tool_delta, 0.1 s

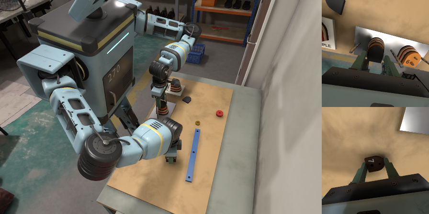R 16 806 443, 0 100 0, 3 0 100, 48. L -27 735 726, 0 100 1, -37 1 -93, 52. Base. Camera 840, -3 73 68, 100 4 0

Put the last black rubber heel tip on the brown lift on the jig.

R505509463500500512491 L516492476500500487500 B500500500
